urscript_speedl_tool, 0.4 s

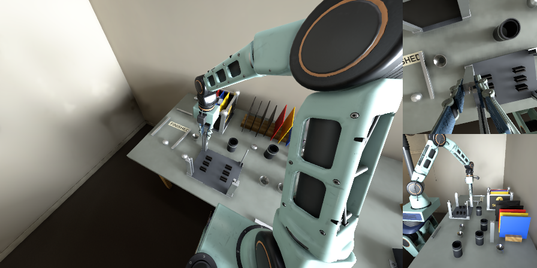R 20 534 415, 0 100 1, 88 0 -47, 23. Base. Head 28 52. Camera 698, 0 79 62, 100 0 0

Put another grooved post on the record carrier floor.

speedl(in_tool([0.000, 0.000, 0.000, 0.00, 0.01, 0.00]), a=5)
rq_move(182)
set_base([0.000, 0.000, 0.000])
set_head([0.00, 0.00])
